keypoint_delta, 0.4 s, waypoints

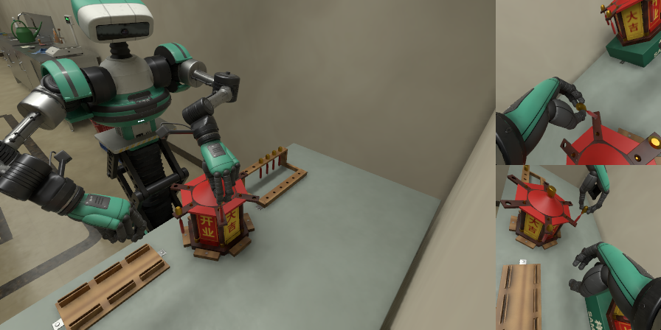R -280 452 401, 0 100 2, 97 -1 23, 28, tips 15 25 124, 24 68 125, 6 68 125, -10 40 66, -21 40 60. L -76 432 511, 5 99 -13, -53 14 83, 12, tips 16 -35 123, 24 -62 125, 6 -61 124, -10 -43 56, -22 -42 51. Base. Camera 689, 0 55 83, 100 1 0

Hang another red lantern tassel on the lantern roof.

R500500500496500499504500501t500500500m500500500r500500500l500500500 L504544502502498488490501507t501490497i499504499m500505498r500500500l501501501 B500500500
